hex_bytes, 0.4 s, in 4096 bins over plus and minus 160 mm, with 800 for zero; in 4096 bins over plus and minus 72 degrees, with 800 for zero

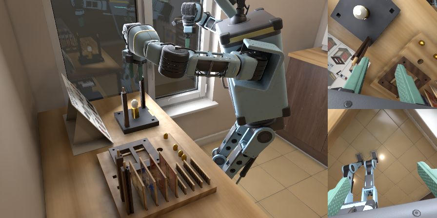R 139 410 1501, 0 100 0, 11 0 99, 110. L -138 443 1097, -1 100 0, 79 1 -61, 44. Base. Camera 757, -1 49 87, 100 1 0

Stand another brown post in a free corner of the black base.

80080080080080080000035FB298587FA803650988800800800
